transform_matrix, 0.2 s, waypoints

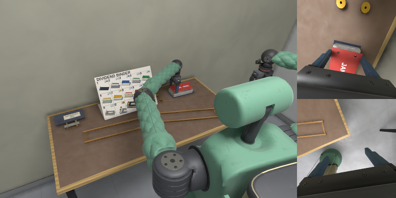R 549 -527 288, 0 0 -100, 0 -100 0, 110. L 971 -156 60, 0 0 -100, 99 13 0, 90. Base. Camera -267 434 996, 75 -23 -61, -28 -96 2
right matrix: 1.000 0.000 -0.002 0.549 0.000 -1.000 0.002 -0.527 -0.002 -0.002 -1.000 0.288; gripper: 0.110
left matrix: -0.126 0.992 0.001 0.971 0.992 0.126 0.002 -0.156 0.002 0.002 -1.000 0.060; gripper: 0.090
base: 0.000 0.000 0.000

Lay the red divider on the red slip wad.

right matrix: 1.000 0.000 -0.002 0.549 0.000 -1.000 0.001 -0.528 -0.002 -0.001 -1.000 0.288
left matrix: -0.124 0.992 0.000 0.971 0.992 0.124 0.000 -0.157 0.000 0.001 -1.000 0.051; gripper: 0.084
